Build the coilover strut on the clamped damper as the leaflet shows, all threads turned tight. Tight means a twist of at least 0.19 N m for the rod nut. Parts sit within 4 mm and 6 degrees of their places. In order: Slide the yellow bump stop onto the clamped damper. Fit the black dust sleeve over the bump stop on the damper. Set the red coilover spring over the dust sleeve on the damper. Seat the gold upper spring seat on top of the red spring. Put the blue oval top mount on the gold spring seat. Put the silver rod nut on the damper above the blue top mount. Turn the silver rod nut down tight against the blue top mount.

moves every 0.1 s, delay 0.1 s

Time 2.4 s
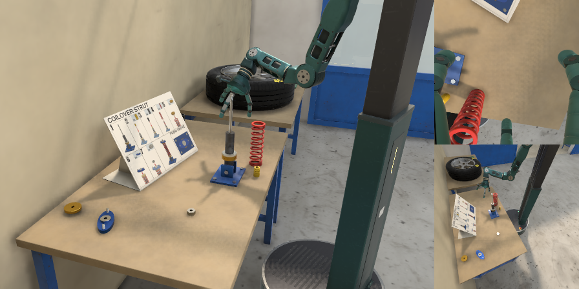C524 R521626639474595514548500588148t500416653i573542653m427542653e592578601

hold
R504494495499500502500t500506500i495497500m505497500
R510485488496500504500t500512500i490494500m510494500
R517475479493499507500t500511500i490494500m510494500
R522467471491499509500t500509500i491495500m509495500
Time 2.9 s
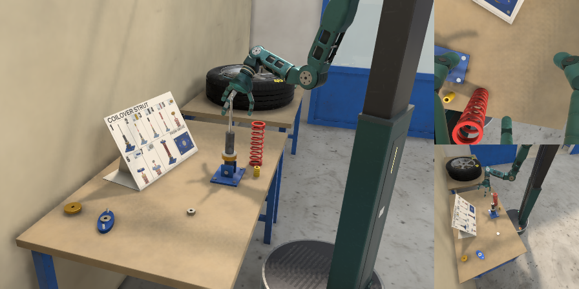C524 R525619633467594508547509588129t500427653i563536653m437536653e596579598

R525464465489499510500t500506500i491495500m509495500
R525465462487498510500t500505500i491495500m509495500
R523471460486496509500t500505500i491495500m509495500
R520479458484494508500t500507500i491495500m509495500
